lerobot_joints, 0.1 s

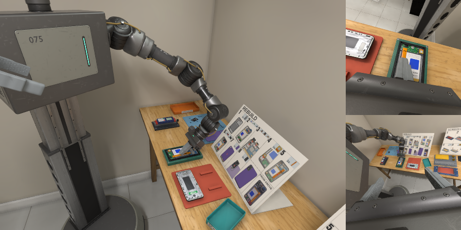R joints 81 60 -34 140 -65 30 -69, 368 -168 590, 10 81 -57, 99 -14 -3, 110. L joints 48 46 -85 57 -72 31 151, 361 364 45, -37 -60 -71, -85 52 0, 0. Torso joints 916. Base. Camera 805 -266 719, -54 67 -51, 77 64 2
{"right_j1.pos": 81.3, "right_j2.pos": 59.7, "right_j3.pos": -33.6, "right_j4.pos": 139.8, "right_j5.pos": -64.7, "right_j6.pos": 30.0, "right_j7.pos": -68.5, "right_grip.pos": 100, "left_j1.pos": 47.7, "left_j2.pos": 46.1, "left_j3.pos": -85.3, "left_j4.pos": 57.2, "left_j5.pos": -71.9, "left_j6.pos": 30.7, "left_j7.pos": 151.2, "left_grip.pos": 0, "t1.pos": 915.8, "forward.pos": 0.0, "left.pos": 0.0, "turn_left.pos": 0.0}

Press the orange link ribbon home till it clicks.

{"right_j1.pos": 81.3, "right_j2.pos": 59.6, "right_j3.pos": -33.6, "right_j4.pos": 139.8, "right_j5.pos": -64.7, "right_j6.pos": 30.0, "right_j7.pos": -68.4, "right_grip.pos": 100, "left_j1.pos": 48.4, "left_j2.pos": 45.4, "left_j3.pos": -86.4, "left_j4.pos": 56.4, "left_j5.pos": -72.6, "left_j6.pos": 30.9, "left_j7.pos": 149.9, "left_grip.pos": 0, "t1.pos": 915.7, "forward.pos": 0.0, "left.pos": 0.0, "turn_left.pos": 0.0}
